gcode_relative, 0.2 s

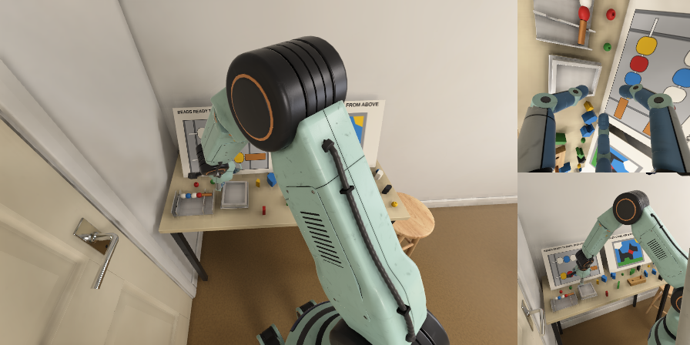R 562 37 912, 48 -22 -85, 62 -60 51, 52, tips 0 -34 147, 30 17 147, -29 17 147. Base. Camera 41 173 1519, 58 -31 -75, -47 -88 0

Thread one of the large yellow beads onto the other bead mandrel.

G91 G1 X-17.0 Y-43.6 Z9.2 A3.5 B-1.3 C-4.8 S51.8
